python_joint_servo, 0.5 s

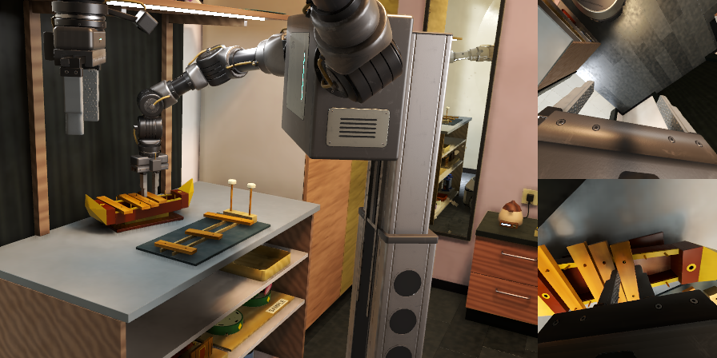R joints 78 60 -112 68 -57 7 -24, 479 -588 89, 0 1 -100, -83 -56 -1, 27. L joints -39 138 44 102 -75 34 139, 497 393 467, 0 0 -100, 0 100 0, 110. Torso joints 778. Base. Camera 350 1194 588, -14 -96 -24, -99 13 5
right.servo_j([1.357, 1.048, -1.957, 1.179, -0.994, 0.115, -0.414])
right.gripper.move(0.027)
left.servo_j([-0.674, 2.415, 0.760, 1.774, -1.316, 0.586, 2.426])
left.gripper.move(0.110)
torso.move(0.778)
base.move(0.000, 0.000, 0.000)

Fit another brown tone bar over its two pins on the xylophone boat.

right.servo_j([1.389, 1.072, -1.949, 1.240, -1.028, 0.091, -0.399])
right.gripper.move(0.042)
left.servo_j([-0.673, 2.413, 0.760, 1.776, -1.316, 0.585, 2.426])
